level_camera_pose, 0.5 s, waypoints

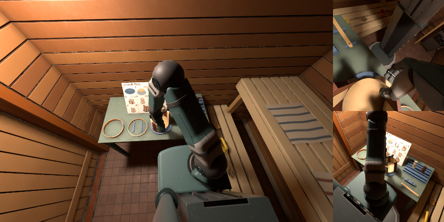R -36 804 372, -3 88 47, 22 46 -86, 28, tips 15 25 124, 24 69 125, 6 68 125. Base. Head -4 58. Camera 1744, 0 85 53, 100 0 0
R491701343497588547522546414028t500500500i500500500m500500500 B500500500 E500500

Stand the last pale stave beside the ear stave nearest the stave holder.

R491688343497588547522546414028
